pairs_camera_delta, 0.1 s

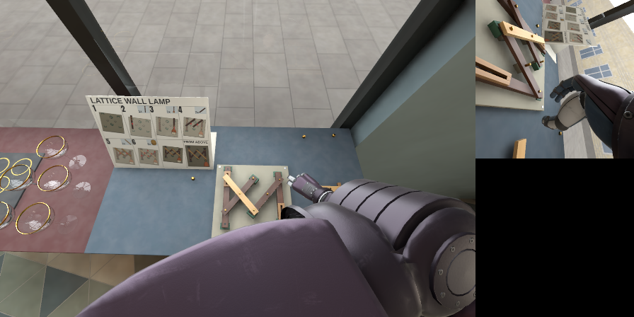R 213 95 679, 14 0 99, -82 -56 12, 36, tips 12 15 104, 20 64 105, 5 64 105, -8 34 55, -18 33 50. Base. Head -22 63. Camera 749, 0 -46 -89

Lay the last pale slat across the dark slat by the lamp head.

position x=+41 y=-2 z=+4 rotation rx=-3.4 ry=+3.4 rz=+15.7 grip=+1 thumb thumb_x=+0 thumb_y=+0 thumb_z=+0 index index_x=+0 index_y=+0 index_z=+0 middle middle_x=+0 middle_y=+0 middle_z=+0 ring ring_x=-1 ring_y=+0 ring_z=+0 little little_x=+0 little_y=+0 little_z=+0
